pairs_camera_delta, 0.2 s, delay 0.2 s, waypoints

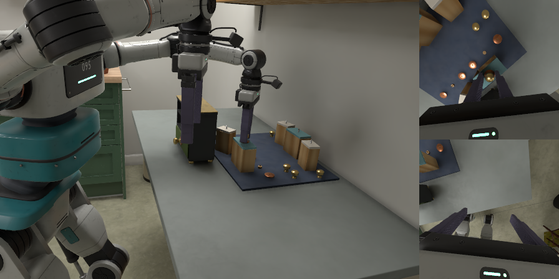R -41 -29 729, -6 93 36, -9 35 -93, 128. L 121 -9 1100, -7 93 36, -31 32 -89, 34. Base. Camera 497, 6 -93 -36

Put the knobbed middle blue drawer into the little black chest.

R: position x=-1 y=+0 z=+0 | L: position x=+0 y=-1 z=-1 rotation rx=+2.3 ry=-33.3 rz=-13.1 | base forward=-1 left=+0 turn_left=+0.0
